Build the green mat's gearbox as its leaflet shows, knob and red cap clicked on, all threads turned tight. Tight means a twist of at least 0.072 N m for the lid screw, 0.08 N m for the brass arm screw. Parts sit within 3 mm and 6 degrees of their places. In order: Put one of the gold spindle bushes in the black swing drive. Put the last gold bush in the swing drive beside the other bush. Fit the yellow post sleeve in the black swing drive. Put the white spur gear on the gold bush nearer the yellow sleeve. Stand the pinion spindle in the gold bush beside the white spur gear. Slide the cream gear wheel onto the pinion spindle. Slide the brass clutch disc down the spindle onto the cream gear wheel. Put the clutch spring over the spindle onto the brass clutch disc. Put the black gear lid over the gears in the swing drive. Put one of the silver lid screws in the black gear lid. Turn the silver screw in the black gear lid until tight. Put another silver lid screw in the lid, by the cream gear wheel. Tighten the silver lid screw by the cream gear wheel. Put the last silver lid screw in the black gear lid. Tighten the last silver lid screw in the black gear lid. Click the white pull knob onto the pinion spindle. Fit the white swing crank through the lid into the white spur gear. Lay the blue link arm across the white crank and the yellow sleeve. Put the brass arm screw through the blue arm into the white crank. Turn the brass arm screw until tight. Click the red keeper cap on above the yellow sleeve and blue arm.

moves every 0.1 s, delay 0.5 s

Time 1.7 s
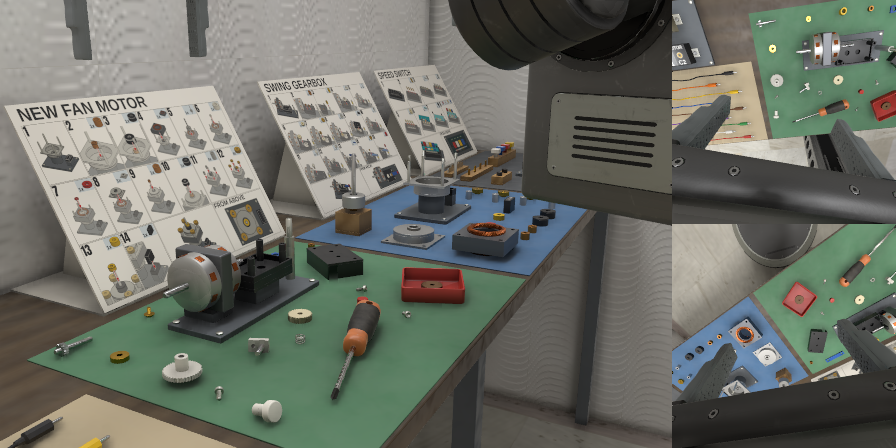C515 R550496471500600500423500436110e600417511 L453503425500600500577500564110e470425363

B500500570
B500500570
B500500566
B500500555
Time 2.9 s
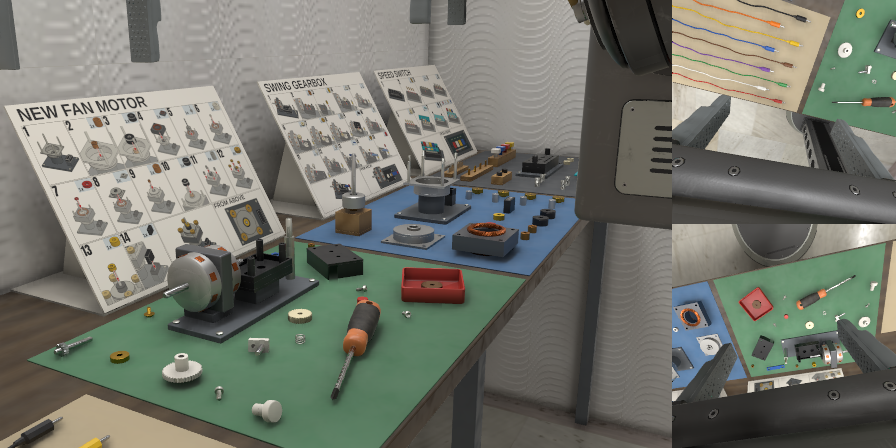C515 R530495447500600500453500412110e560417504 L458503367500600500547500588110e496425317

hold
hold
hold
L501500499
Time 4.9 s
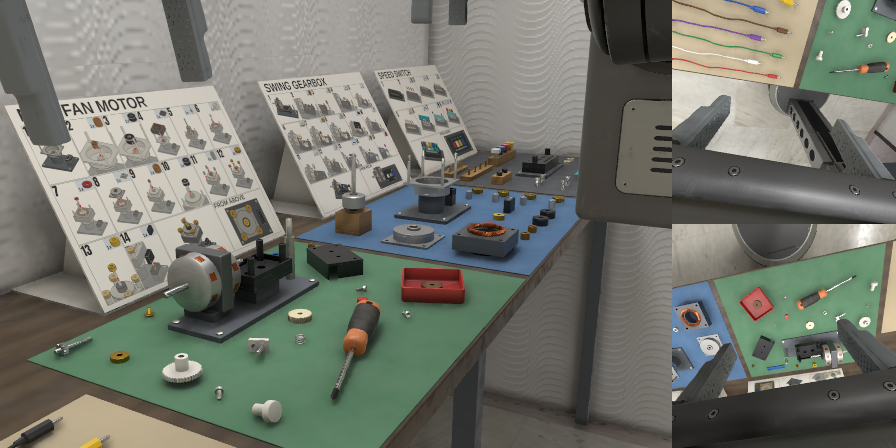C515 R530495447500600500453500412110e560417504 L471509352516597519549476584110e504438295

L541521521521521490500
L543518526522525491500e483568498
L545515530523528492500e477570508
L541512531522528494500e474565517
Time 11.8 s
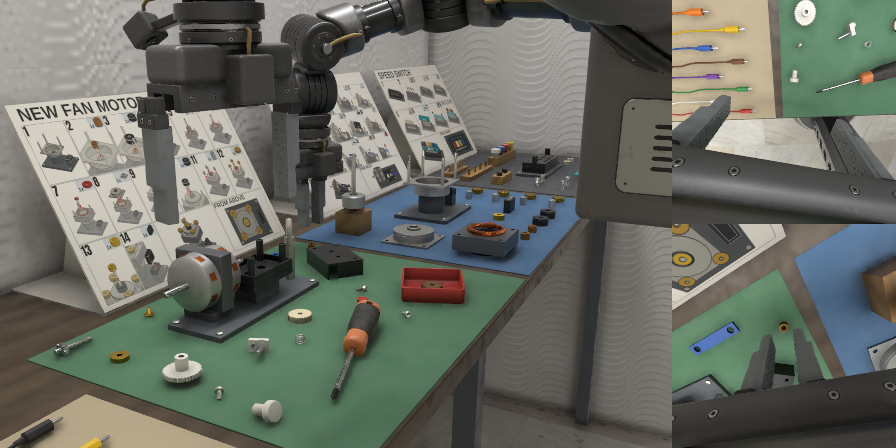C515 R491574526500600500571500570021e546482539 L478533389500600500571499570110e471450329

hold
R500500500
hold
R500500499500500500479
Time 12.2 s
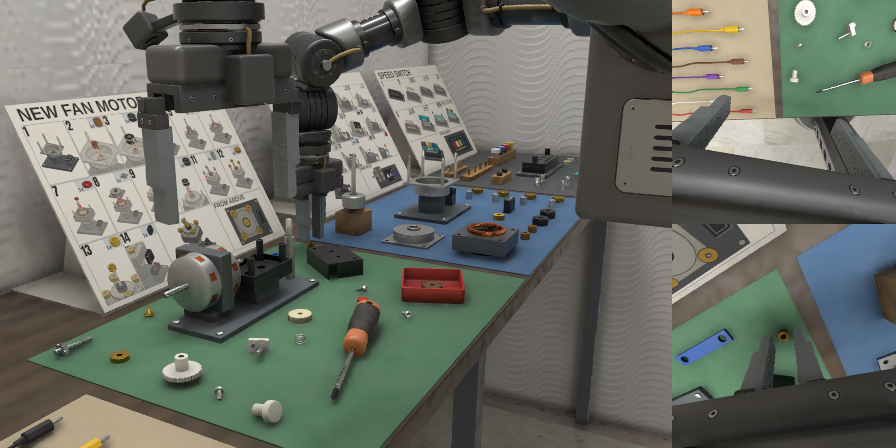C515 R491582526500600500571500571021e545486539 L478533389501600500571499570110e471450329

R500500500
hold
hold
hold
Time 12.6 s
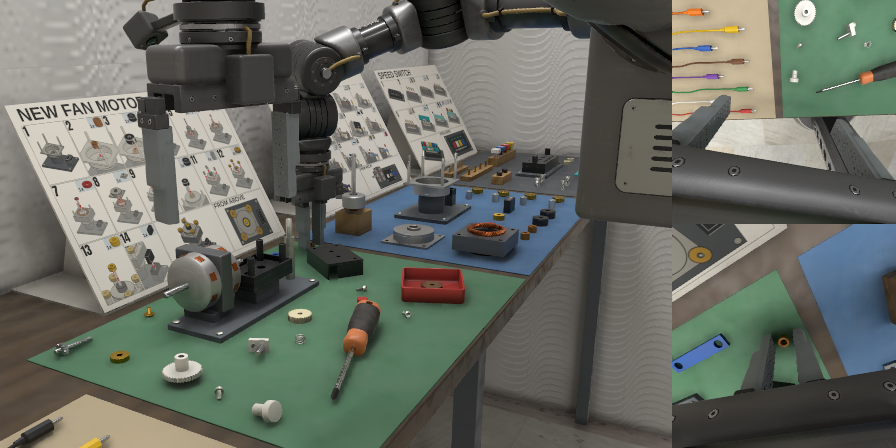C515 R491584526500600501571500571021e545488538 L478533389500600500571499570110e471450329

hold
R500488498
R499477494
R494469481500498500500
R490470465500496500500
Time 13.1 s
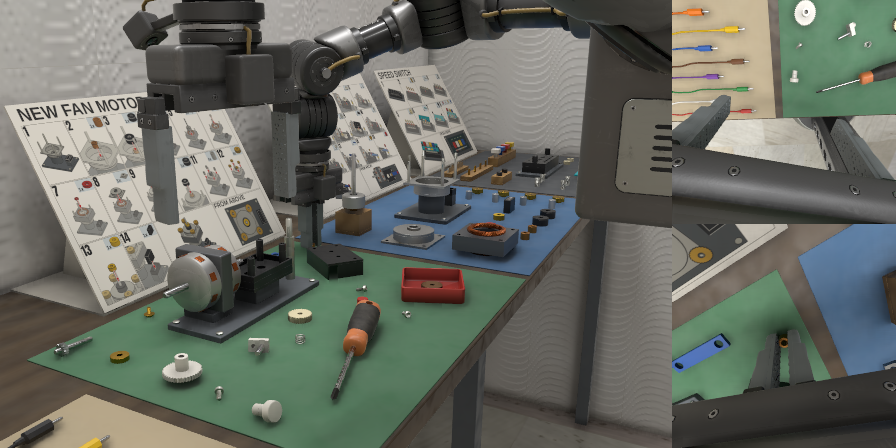C515 R491584526500600501571500571010e545488538 L478533389500600500571499570110e471450329

R485471452500494499500e481479475
R483472446500493499500e478476468
R483472444500493499500e477472462
R484473444500493500500e479475461
R484474445500493500500
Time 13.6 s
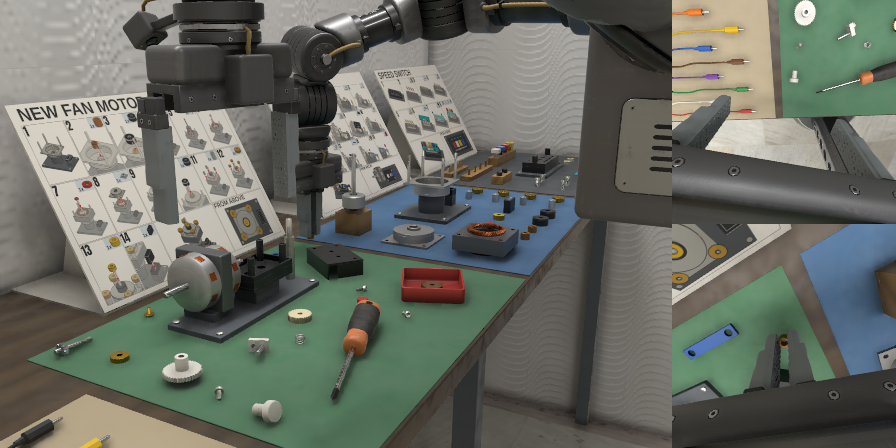C515 R490577524500600500570500571010e545484538 L478533389500600500571499570110e471450329

R484474445499493500500e482479457
R483474445499493500500e484476453
R484475445500493500500
R485481450500494500500
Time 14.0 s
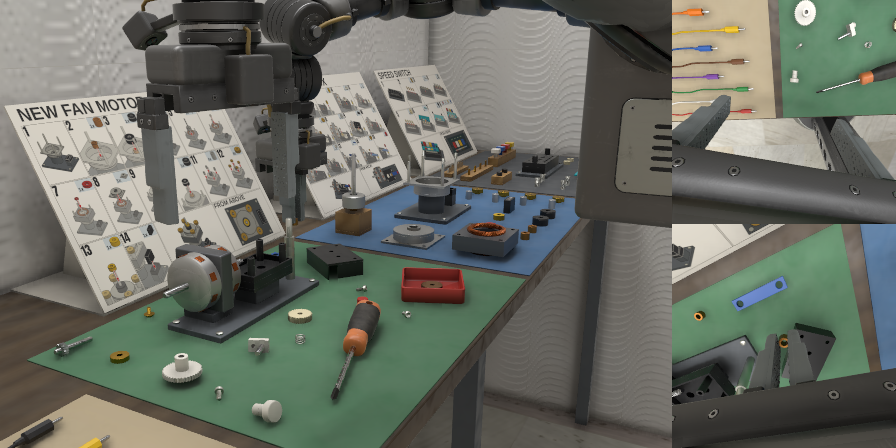C515 R484566505500600501564499577010e537476527 L478533389501600500571499570110e471450329

R488491456500495500500
R490507468499496500500
R493523478
R496537489
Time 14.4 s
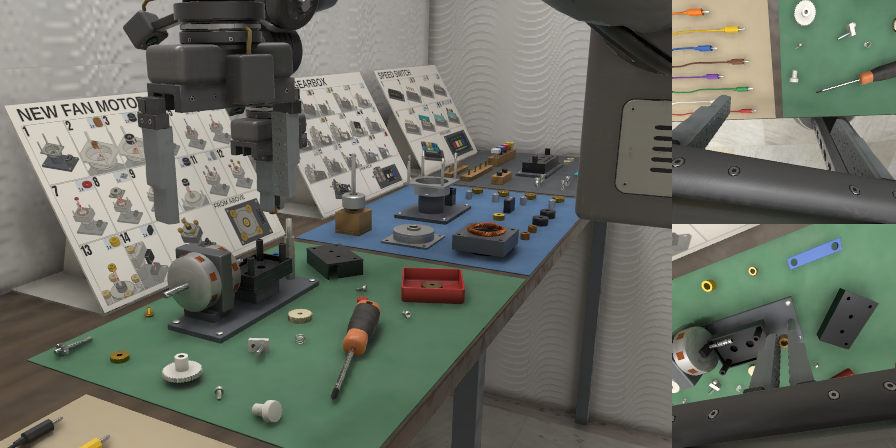C515 R478557484500600500557500582010e529467510 L478533389500600500571499570110e471450329

R499544496500499501500
R500539500
R501528500
R500514500
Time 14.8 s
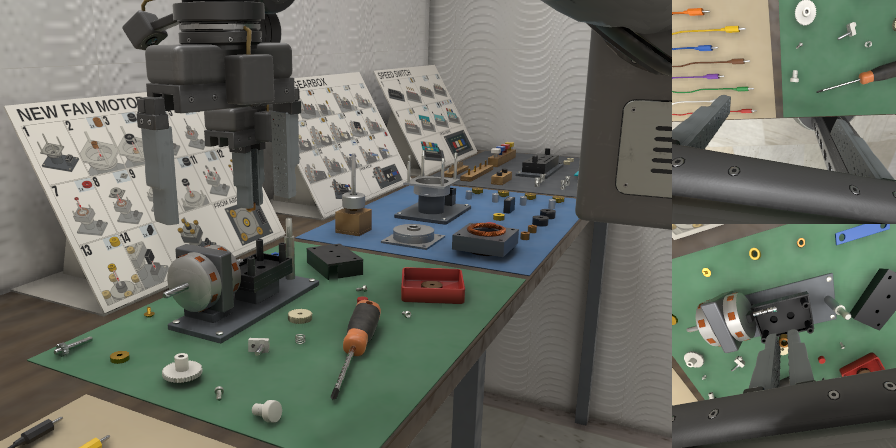C515 R473553467501600500551499586010e525465495 L478533389500600501571499570110e471450329

hold
hold
hold
R501501500
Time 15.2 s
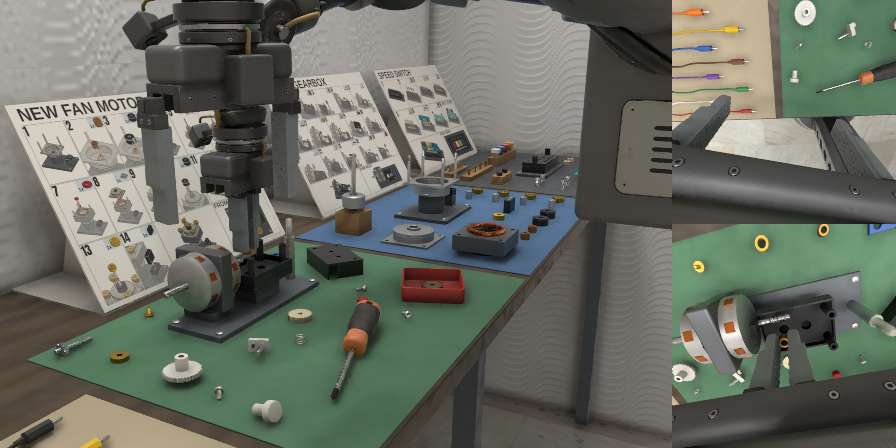C515 R471567464500600500549500587010e522475492 L478533389501600500571499570110e471450329

R501503500
R501504499
hold
R501501500
R500501500500498500500
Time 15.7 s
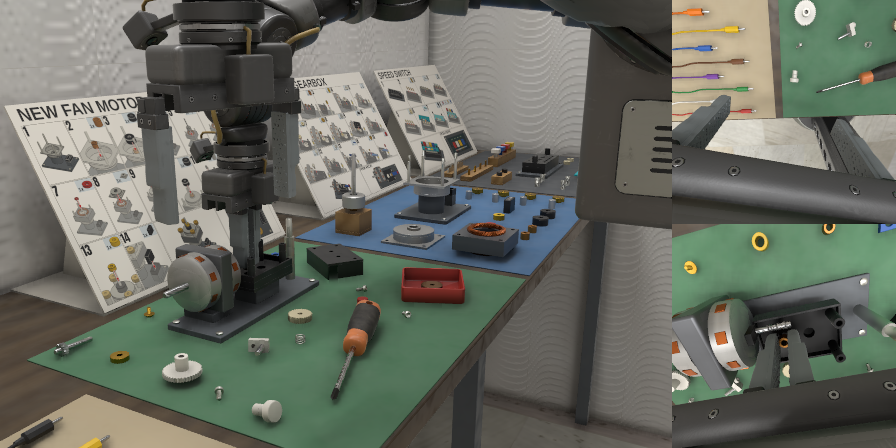C515 R471571464500600500549500587010e522478492 L478533389500600500571499570110e471450329

hold
R500501500500500500500
hold
R501501500500500500500
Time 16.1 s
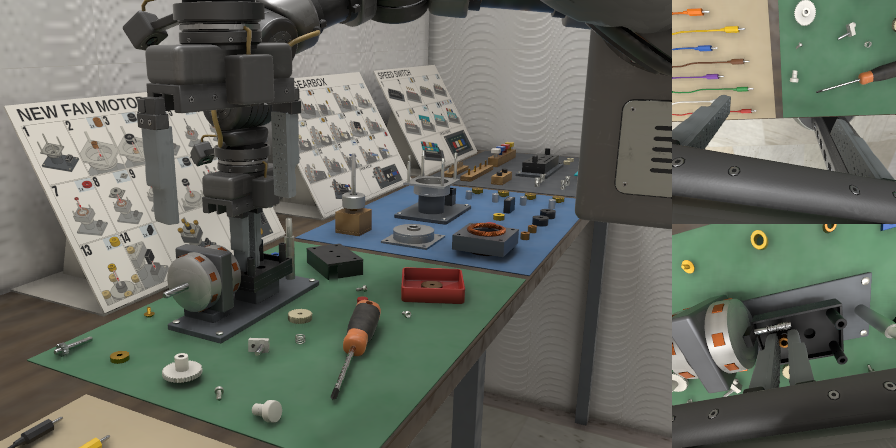C515 R472572464500600500549500587010e521479492 L478533389501600500571499570110e471450329

hold
R501502500500500500500
R500502500500502500500
R500502500
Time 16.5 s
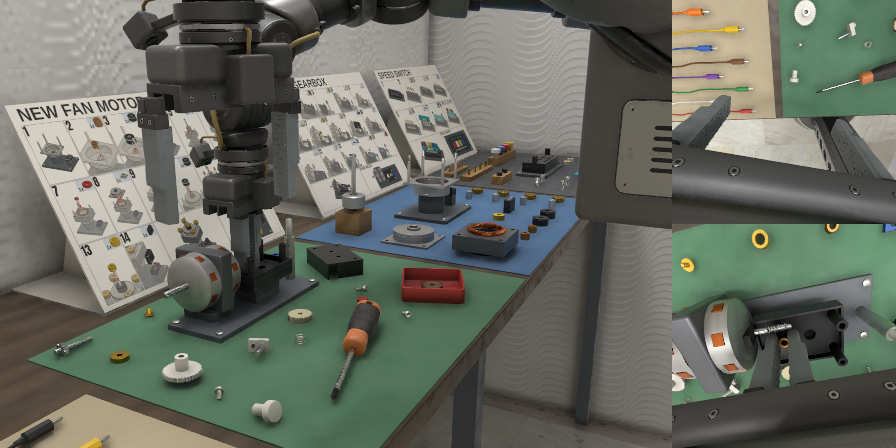C515 R472572464500600500548500588010e521479492 L478533389500600500571499570110e471450329

R500502500
hold
hold
hold
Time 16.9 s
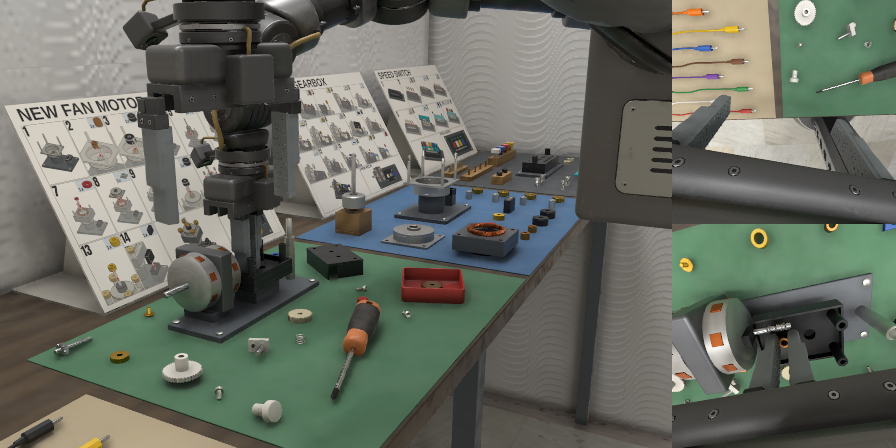C515 R472573464500600500548500587010e521479492 L478533389500600500571499570110e471450329

R500499500500500500510
R500499500500500500509
hold
hold
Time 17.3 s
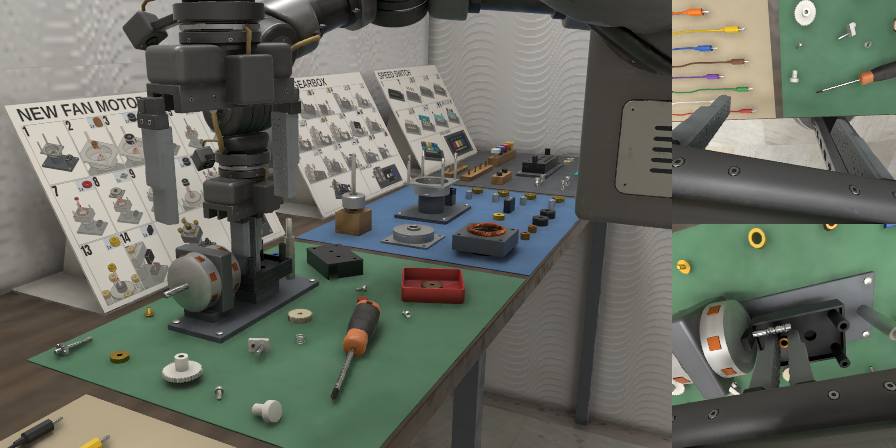C515 R472574464500600500550500587010e521480492 L478533389500600500571499570110e471450329

hold
hold
hold
hold
R500493500
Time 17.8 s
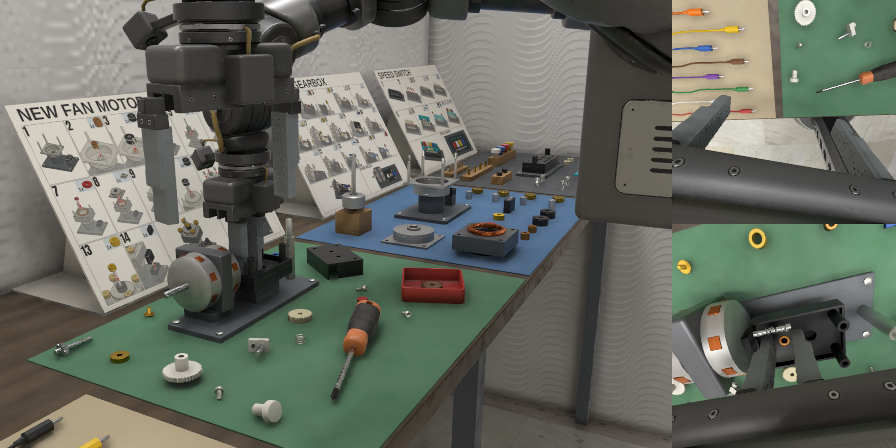C515 R472573464500600500550500587019e521480492 L478533389501600500571499570110e471450329

R500484501
R499473502
R499468504500501500500
R495473511500503500500
R491487521500506499500
R485507534500510499500
R480521543500513500500
R478529547500514500500
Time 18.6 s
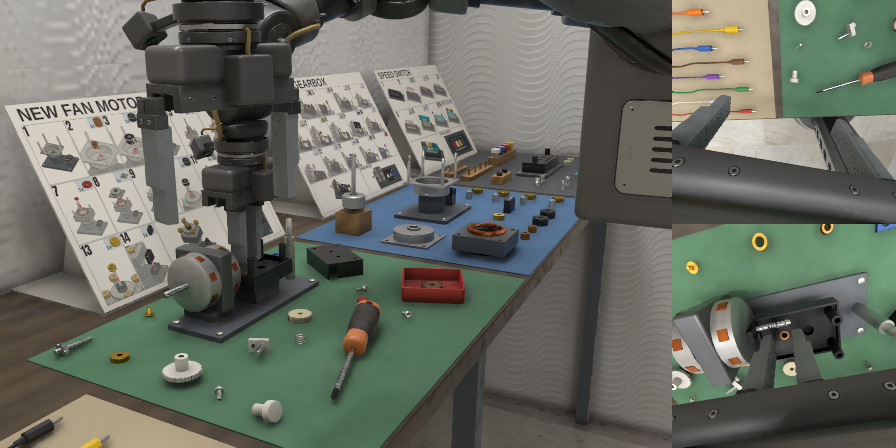C515 R472568464500600500550500587019e522476493 L478533389501600500571499570110e471450329

R479529545500513500500
R484523535501510500500
R489515523501507501500
R494507511
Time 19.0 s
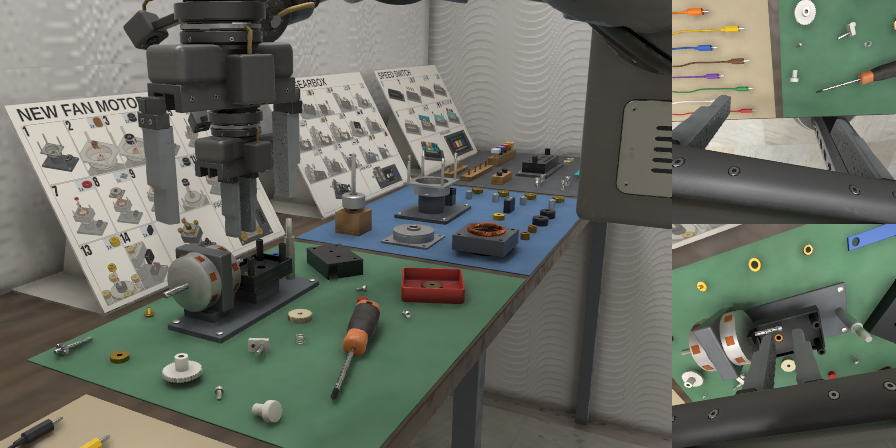C515 R468562471500600500556500583019e523473494 L478533389500600501571499570110e471450329

hold
hold
hold
hold
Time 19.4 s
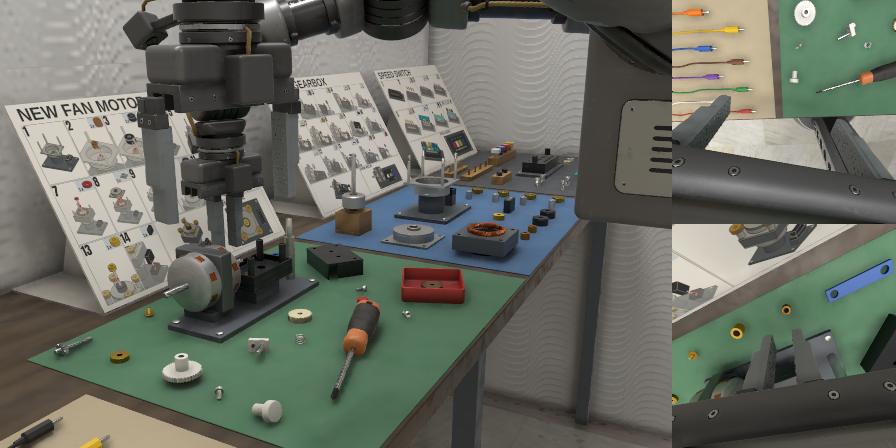C515 R461573488501600500569500572019e521485492 L478533389500600500571499570110e471450329

R501511500
R501523500
R501527500
R500521500
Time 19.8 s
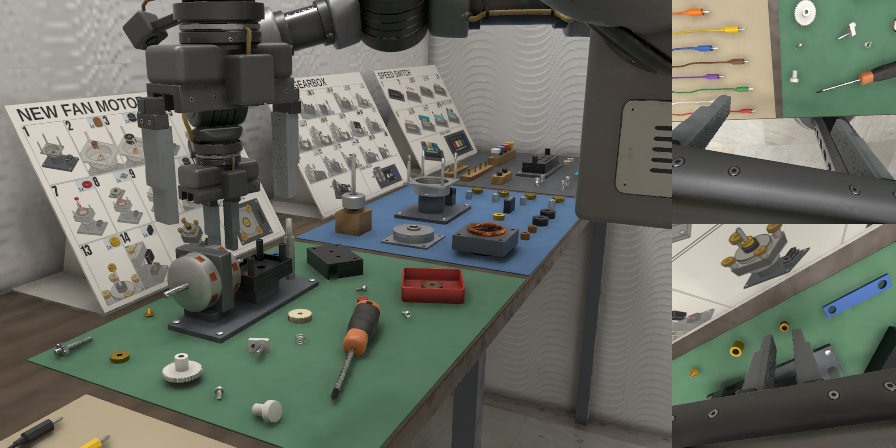C515 R460574490500600500571500570019e521487491 L478533389500600500571499570110e471450329

R500511500
hold
hold
hold
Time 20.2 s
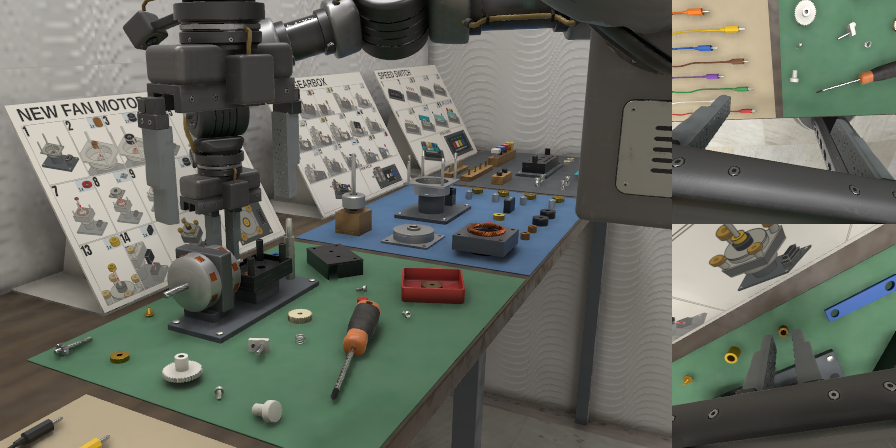C515 R460580490500600500571500570019e520490490 L478533389500600500571499570110e471450329

R500500500500500500481
hold
hold
hold
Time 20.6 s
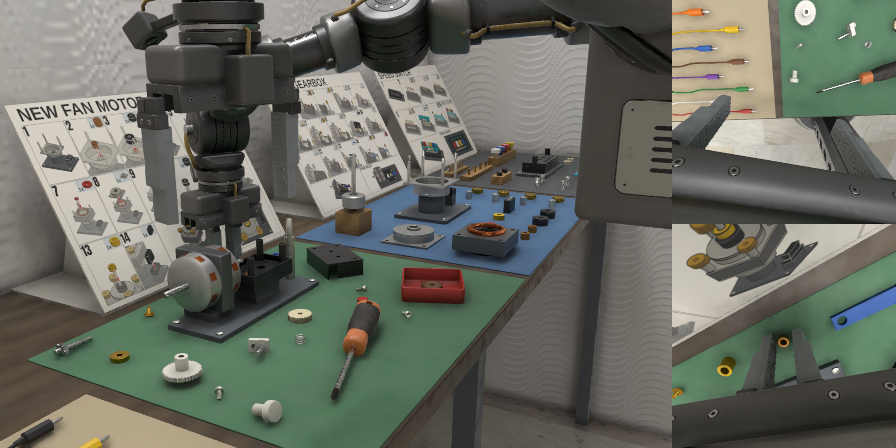C515 R460584490500600500571500570019e520494489 L478533389500600500571499570110e471450329

hold
hold
hold
hold
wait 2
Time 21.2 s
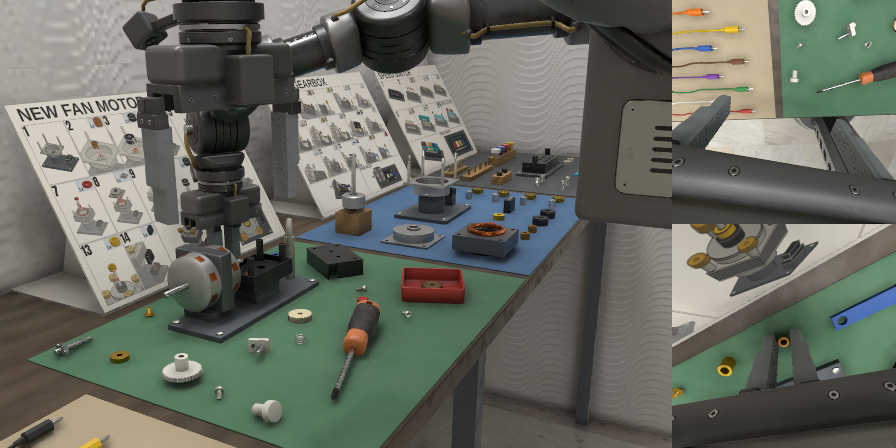C515 R460584490500600500571500570011e520495489 L478533389501600500571499570110e471450329

R501487499
R503474496500499500500
R511461486500495500500
R521458474499490500500
R528455465499486500500
R531457462500486499500
R528468465500487499500
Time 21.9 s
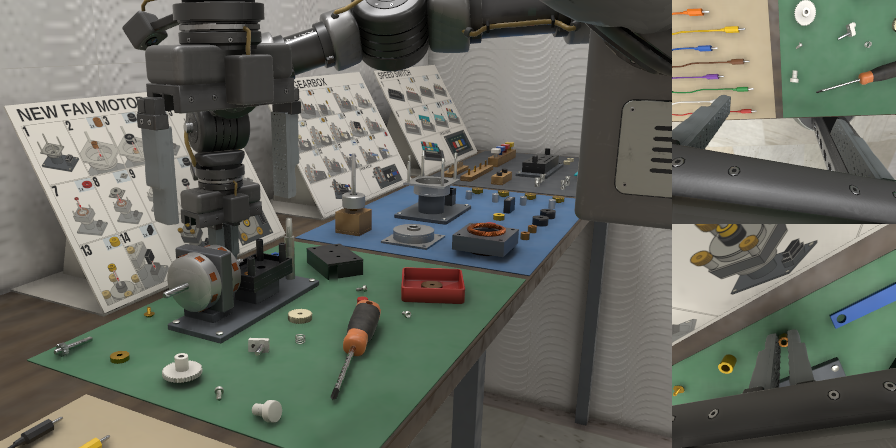C515 R460581490500600500571500570010e520494489 L478533389501600500571499570110e471450329

R523483470500489499500
R515507481499493499500
R509525490499496499500
R504533497
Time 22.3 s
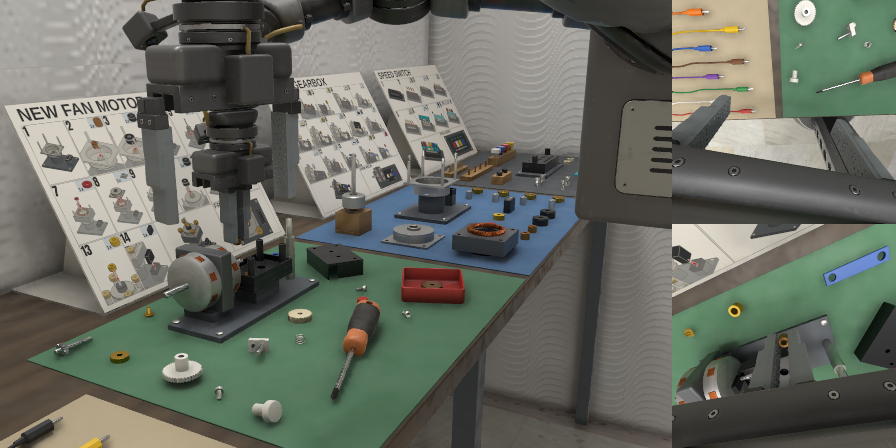C515 R467566480499600500561501579010e523479499 L478533389501600500571499570110e471450329

R501527499
R500516500
R500506499
hold
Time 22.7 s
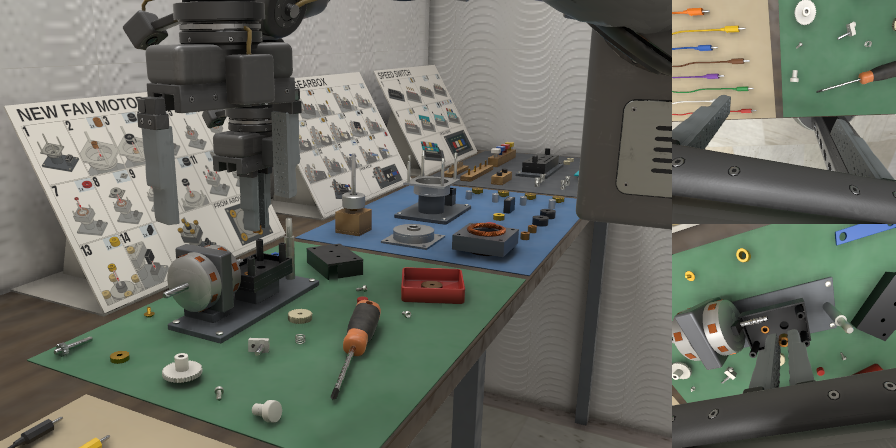C515 R475562470500600500551500586010e525471501 L478533389500600501571499570110e471450329

hold
hold
R500501501
R501503500
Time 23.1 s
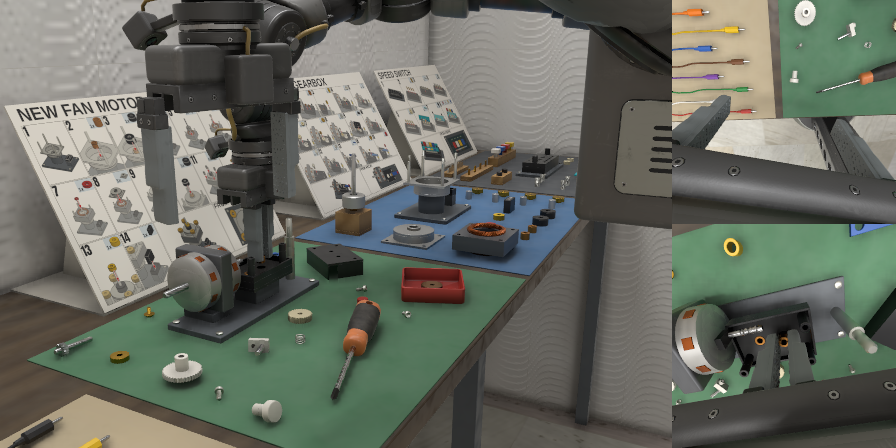C515 R475571470500600500550500586010e524479501 L478533389501600500571499570110e471450329

R501504500
hold
R500501500501499500500
R500501500501498500500
R500501500
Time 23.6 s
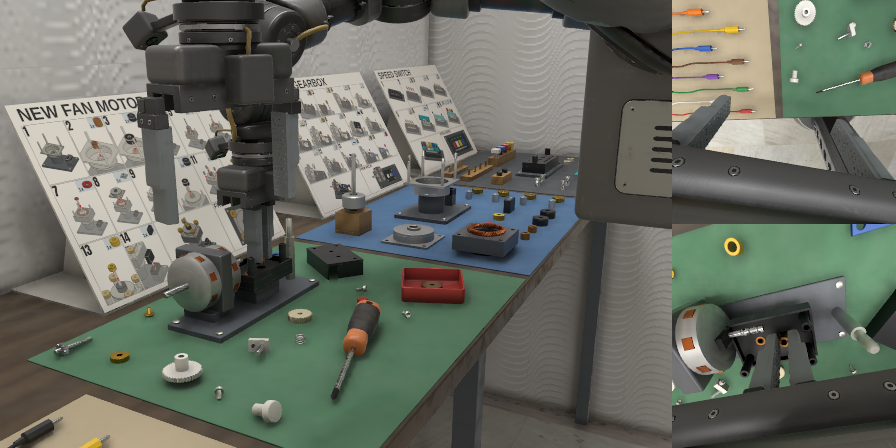C515 R475571470500600500550500586010e524479500 L478533389501600500571499570110e471450329

R500501500500500500500
hold
R500501500500499500500
R500501500500499500500
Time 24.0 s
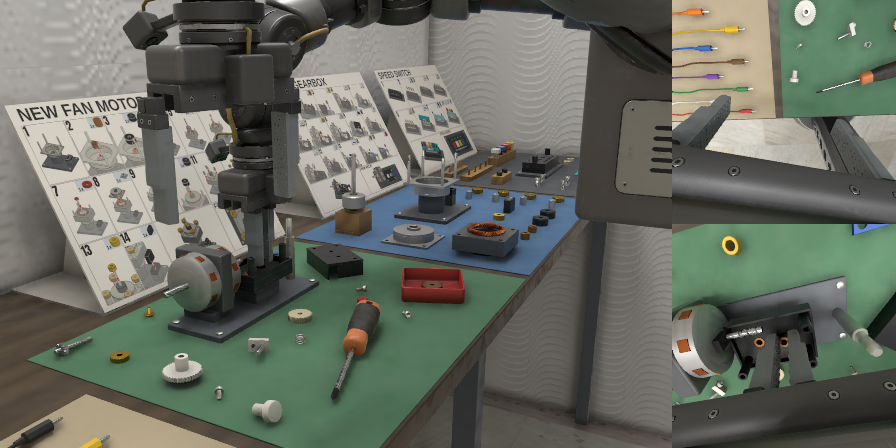C515 R475572470500600500550500587010e523479500 L478533389500600500571499570110e471450329

R500501500500501500500
R500501500
R501502500500502500500
hold
hold
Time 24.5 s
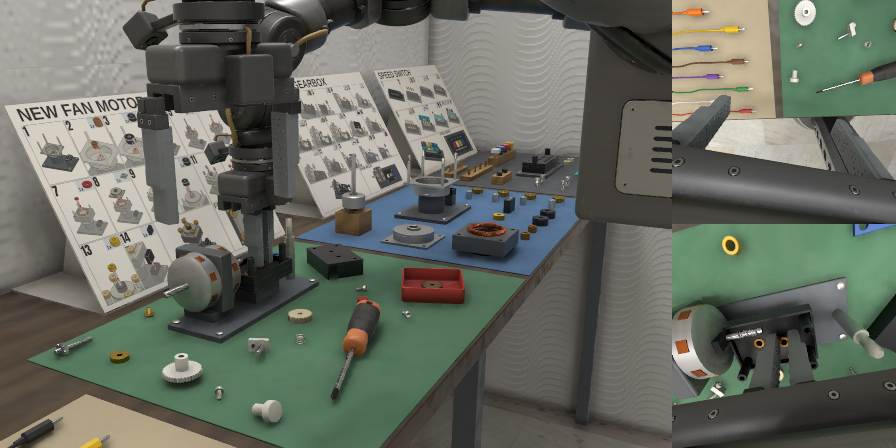C515 R475572470500600500549500587010e523480500 L478533389500600500571499570110e471450329

R500500500
hold
hold
R500500500500500500510
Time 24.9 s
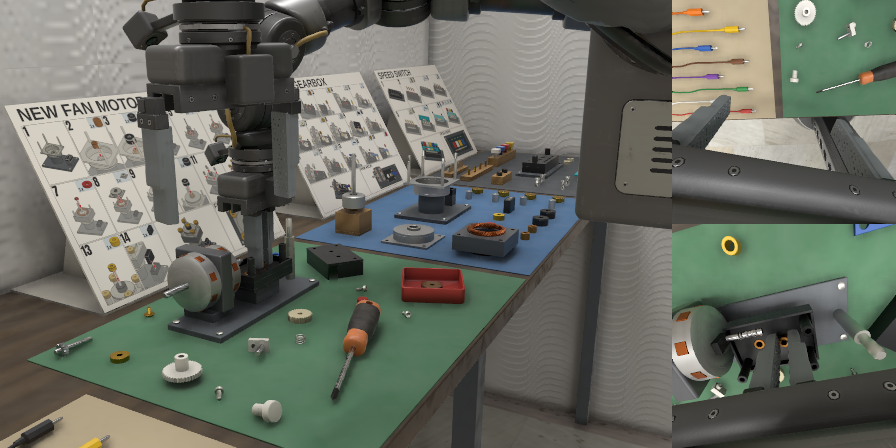C515 R475573470500600500550499587010e523480500 L478533389500600500571499570110e471450329

R500500500500500500509
hold
hold
hold
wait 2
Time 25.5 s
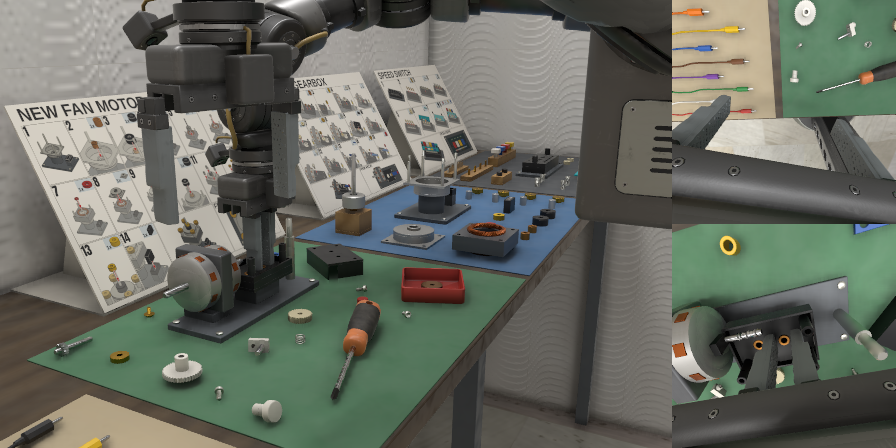C515 R475573470500600500551499586020e523480500 L478533389500600500571499570110e471450329

hold
R500493500 L498502508499499501460e499493511
R500485500 L494505518499498501460e497490523
R501473502 L488510535500498500460e493492539
R503465505 L483515549500497500460
R508465512 L480518559500497500460
R514471520 L479519563500496500460
R524480532e519480538 L478519565501496501467
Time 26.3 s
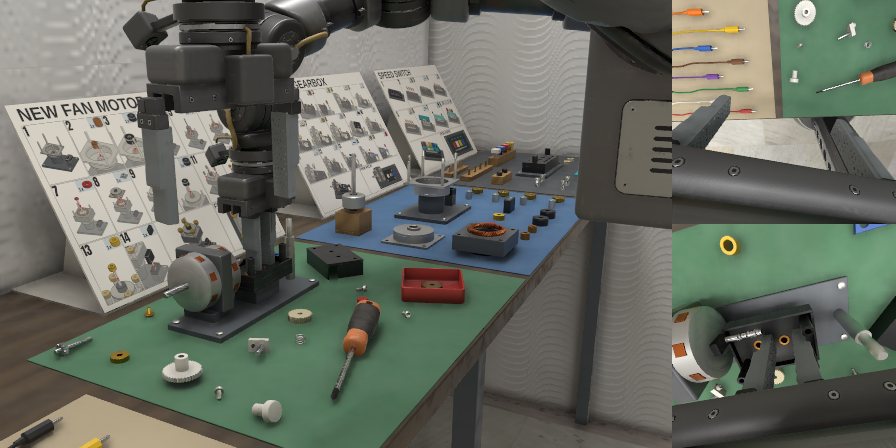C515 R475573470500600501551499586019e523480500 L478533389500600500571500570110e471450330

R530486542e525481546 L478519565501496501500
R535490549e531478549 L478519565500496501500
R537492551e534482549 L478519565500496501500
R538493551e536485547 L478519564500497501500
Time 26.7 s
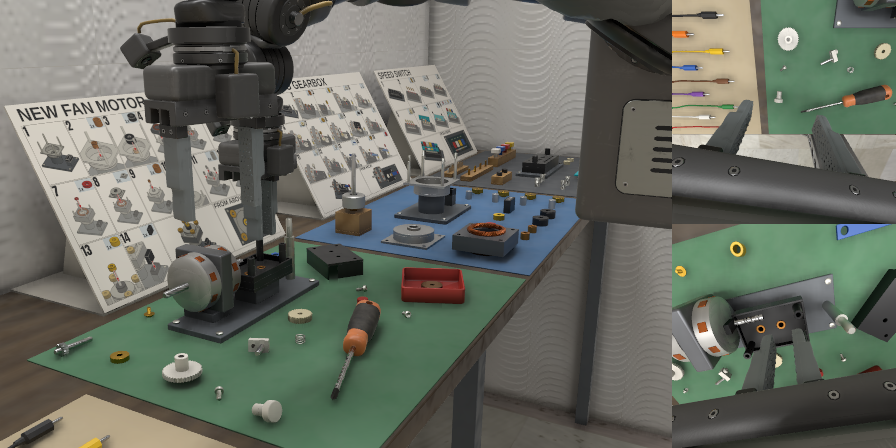C515 R476561471500600501551500586019e525472502 L473538405500600499569500573058e467449348

R538494551e538491546 L478519563501497501500
R538494551e541492544 L478519564501496501500
R537494550e543493541 L479519563501496501500
R536493549e544495538 L480522558501496501500
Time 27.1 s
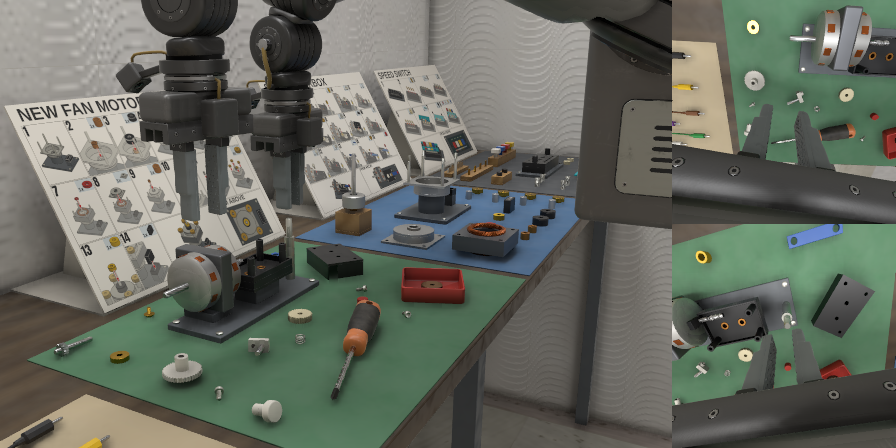C515 R487555485500600501551500586019e534465518 L465545430500600499565500576025e465454373

R533494545e541496532 L483527549501497501500
R526495535e533498524 L488535534
R517496522e522497514 L493541520
R508498510e511499507 L496539507
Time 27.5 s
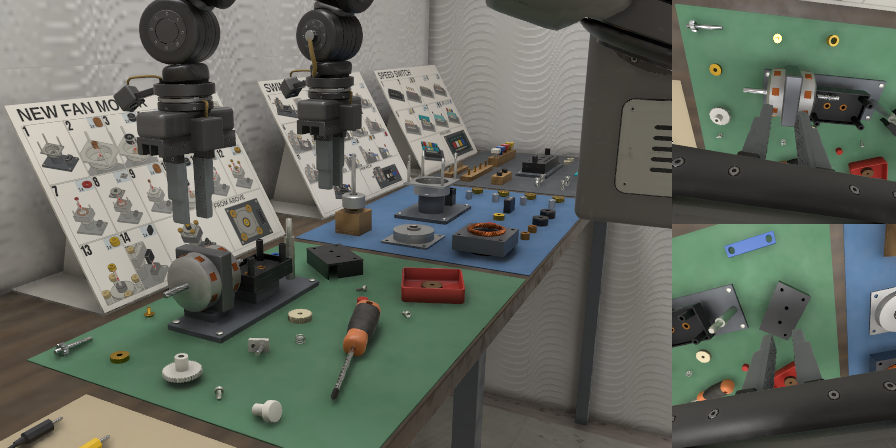C515 R501553504500600500551500586019e549460536 L457552453500600499561501579025e470462397

Re504499502 L497532501e505529508
L499518499
R500500499500500500500
L500500500
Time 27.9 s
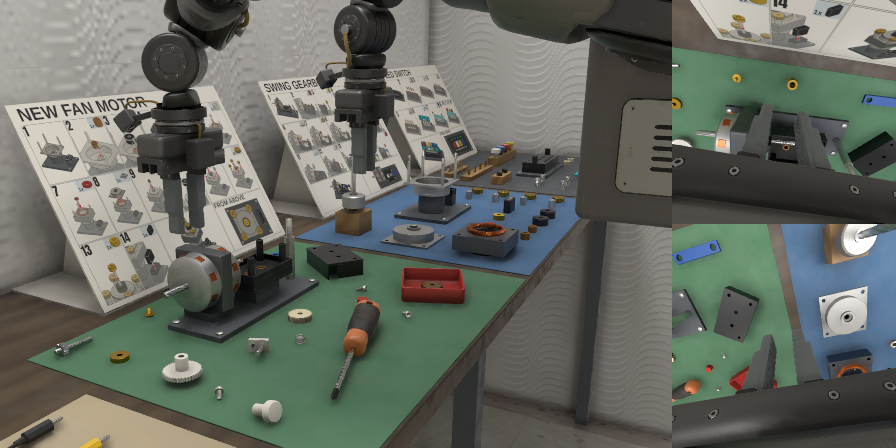C515 R514551521500600500551500586019e564459548 L451562473500600499558501582025e482476420

hold
hold
L500512501
L501522502
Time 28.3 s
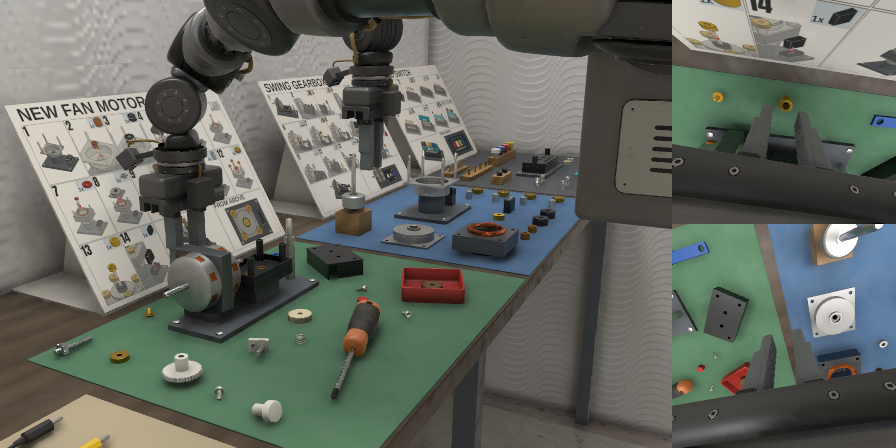C515 R516550524500600500550500586019e567458549 L450575474500600500558500582025e485487425

L502526501
L500518500
L500511500
hold
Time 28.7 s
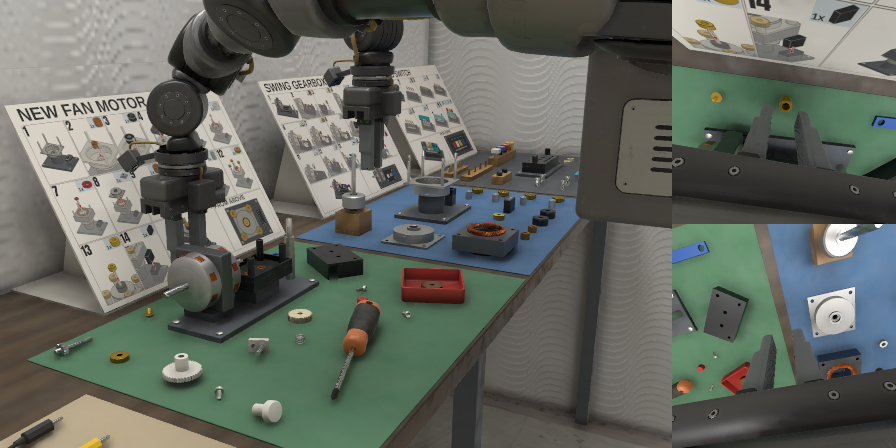C515 R516550524500600500550500586019e567458549 L450575474499600500558501582025e485487424

hold
hold
L500499500500500500475
hold
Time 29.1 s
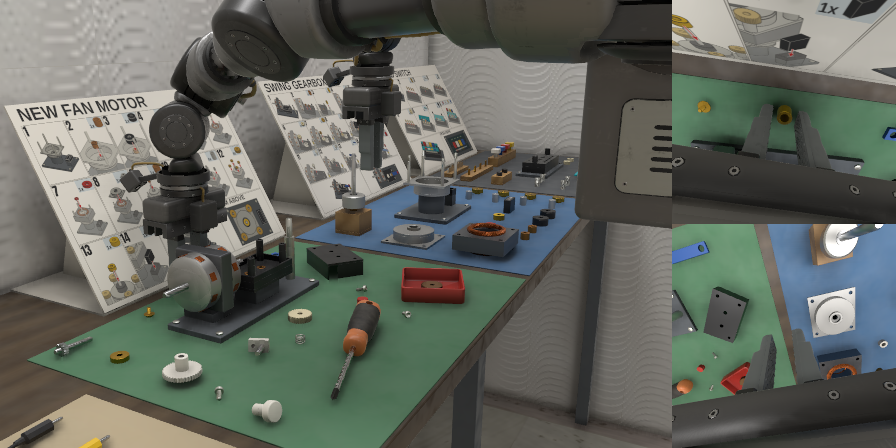C515 R516550524500600500550500586019e567458549 L450582475500600500558501582025e486494426

hold
hold
hold
hold
hold
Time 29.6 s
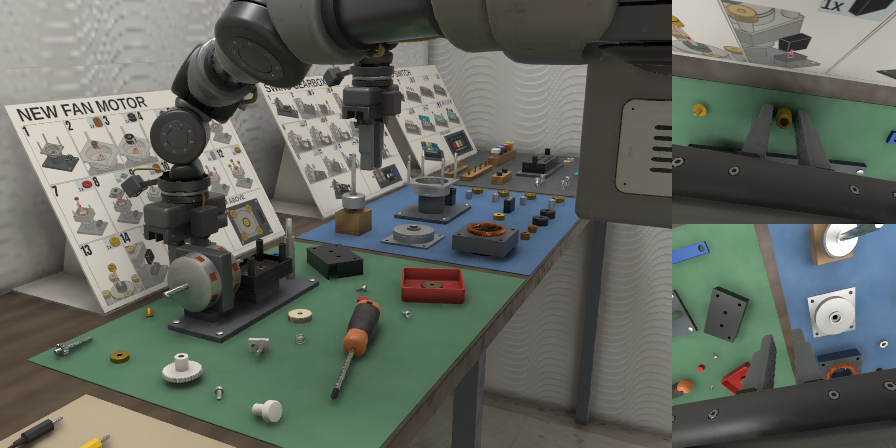C515 R516550524500600500550500586019e567458549 L450584475499600500558500582025e487495426

hold
L509486502500501499500
L519472506500504499500
L533460510500507500500
L544459512500510500500
L550458514500511500500e501458496
L551459514500511499500
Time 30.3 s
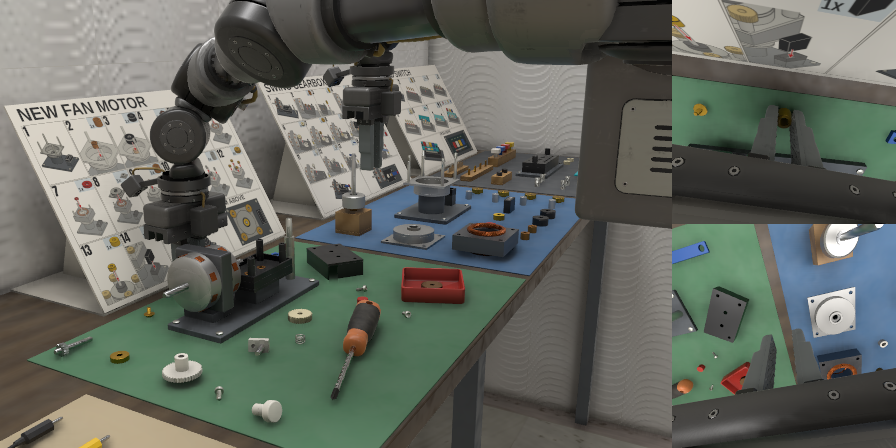C515 R516550524500600500550500586019e567458549 L450583475500600500558500582015e487495426

L551460515500511499500
L547465514500510499500
L534483510499508499500
L520501505
